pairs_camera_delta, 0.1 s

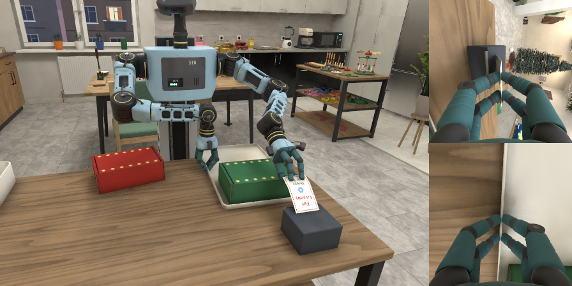R -33 91 1167, -3 92 39, 96 -9 27, 0, tips 19 -5 131, 19 9 131, -19 7 130, -19 -7 131. L 240 105 862, 23 77 -60, 14 -63 -76, 0, tips 19 6 130, 19 -5 130, -19 -3 130, -19 8 130. Base. Camera 1371, 2 -92 -40

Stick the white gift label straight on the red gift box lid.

R: position x=+0 y=-1 z=+0 rotation rx=+0.0 ry=-0.2 rz=-0.1 thumb thumb_x=+0 thumb_y=+17 thumb_z=-9 index index_x=+0 index_y=-32 index_z=-22 middle middle_x=+0 middle_y=-27 middle_z=-18 ring ring_x=+0 ring_y=+31 ring_z=-21 | L: position x=-8 y=-52 z=+11 rotation rx=-0.5 ry=+0.1 rz=-0.1 thumb thumb_x=+0 thumb_y=-11 thumb_z=-5 index index_x=+0 index_y=+14 index_z=-8 middle middle_x=+0 middle_y=+17 middle_z=-9 ring ring_x=+0 ring_y=-17 ring_z=-9 | base forward=+0 left=+0 turn_left=+0.0
